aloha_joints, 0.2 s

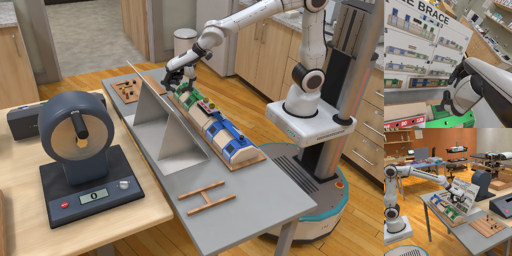R joints 14 4 110 -19 33 14, 642 -139 113, 4 5 -100, 89 -45 2, 9, tips 24 45 155, 25 89 157, 9 62 105, -14 57 94, -30 55 85. Torso joints 321. Base. Camera 1107 1013 825, -34 -73 -59, -91 41 2
[0.244, 0.071, 1.916, -0.339, 0.581, 0.237, 0.07, 0.024, 0.045, 0.155, 0.025, 0.089, 0.157, 0.009, 0.062, 0.105, -0.014, 0.057, 0.094, -0.030, 0.055, 0.085, 0.321, 0.000, 0.000, 0.000]

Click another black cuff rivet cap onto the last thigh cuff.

[0.326, 0.150, 1.833, -0.287, 0.574, 0.142, 0.07, 0.024, 0.045, 0.155, 0.025, 0.088, 0.156, 0.009, 0.062, 0.105, -0.014, 0.057, 0.094, -0.030, 0.055, 0.084, 0.321, 0.000, 0.000, 0.000]
